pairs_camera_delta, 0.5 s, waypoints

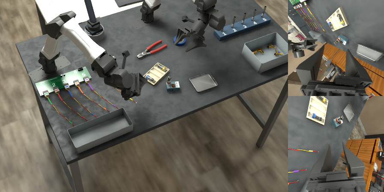R -8 -63 1745, 69 26 68, 73 -28 -63, 37. L 172 -229 1853, -52 83 20, 81 40 43, 67. Camera 1467, 3 -61 -79

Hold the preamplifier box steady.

R: position x=+52 y=+4 z=+23 rotation rx=+24.3 ry=-4.0 rz=+11.2 grip=+1 | L: position x=+15 y=+78 z=-10 rotation rx=-13.8 ry=+27.3 rz=+13.5 grip=+1
